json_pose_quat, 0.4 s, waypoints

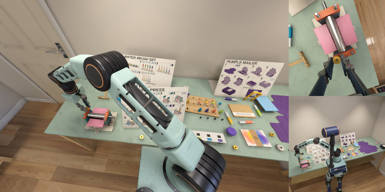R 321 569 135, -1 0 -100, -99 13 1, 25. Base. Head 6 53. Camera -7 143 755, 60 6 -80, 11 -99 0
{"arm": {"position": [0.321, 0.569, 0.135], "rotation": [0.002, 0.659, -0.752, -0.004], "gripper": 0.025}, "base": [0.000, 0.000, 0.000], "head": [0.106, 0.926]}

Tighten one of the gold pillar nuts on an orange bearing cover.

{"arm": {"rotation": [-0.001, 0.661, -0.750, 0.000], "gripper": 0.013}, "base": [0.000, 0.001, 0.000]}
